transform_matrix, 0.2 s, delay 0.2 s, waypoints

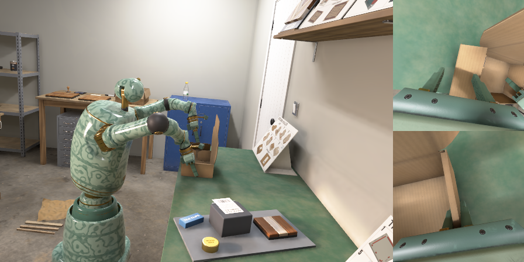R 562 -136 19, 45 -1 -89, 3 -100 2, 10. L 561 173 106, 31 -24 -92, 2 -97 26, 65. Base. Camera 517 -1663 632, 2 97 -24, 100 1 10
right matrix: 0.893 0.027 0.450 0.562 0.035 -0.999 -0.008 -0.136 0.449 0.023 -0.893 0.019; gripper: 0.010
left matrix: 0.951 0.019 0.309 0.561 0.098 -0.965 -0.242 0.173 0.294 0.261 -0.920 0.106; gripper: 0.065
base: 0.000 0.000 0.000

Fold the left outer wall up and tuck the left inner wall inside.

right matrix: 0.884 0.028 0.467 0.565 0.040 -0.999 -0.017 -0.136 0.466 0.034 -0.884 0.008; gripper: 0.008
left matrix: 0.935 0.019 0.353 0.563 0.175 -0.892 -0.416 0.126 0.307 0.451 -0.838 0.090; gripper: 0.070
